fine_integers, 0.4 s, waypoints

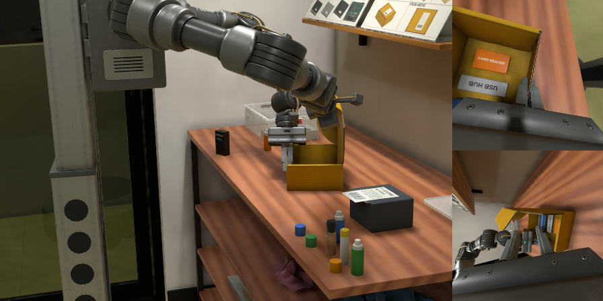R 557 -106 1007, 35 82 -44, 16 -52 -84, 34. L 478 57 821, -11 -49 -86, -98 22 0, 3. Base. Camera 70 -1836 1406, 12 96 -26, 99 -13 -3
55664,-10588,100659,-20652,442,-4811,3379,47850,5657,82078,16811,-21072,4552,267,0,0,0

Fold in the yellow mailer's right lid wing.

57930,-12972,92659,-21289,2795,-4305,0,47784,5708,81761,16841,-21033,4489,0,1,0,2
